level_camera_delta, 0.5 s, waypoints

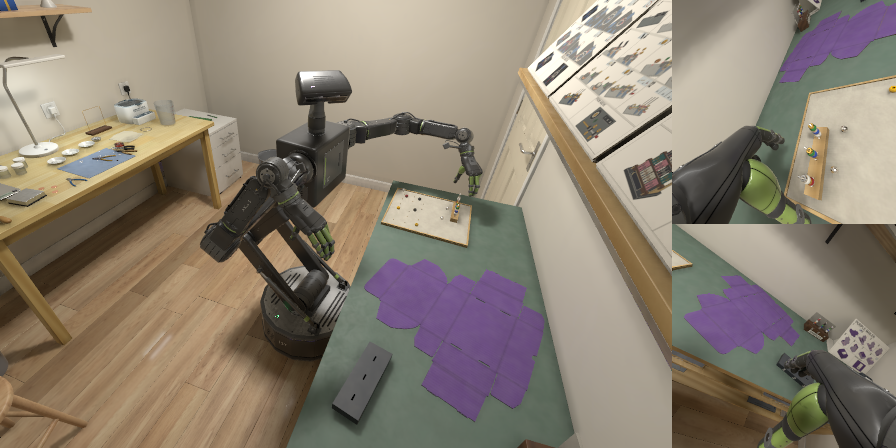R -31 584 682, 0 100 0, 89 0 -45, 96, tips 15 -12 123, 21 106 124, 4 106 125, -13 107 122, -28 104 102. L 616 712 1269, 0 100 0, -34 0 94, 96, tips 16 11 123, 23 -105 124, 6 -103 125, -10 -40 66, -21 -39 59. Base. Camera 835, 4 60 80, 100 -6 0

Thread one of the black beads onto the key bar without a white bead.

R500500500 L491491502500500500476t500484501i501516501m500511500r500500499l500500500 B500500500
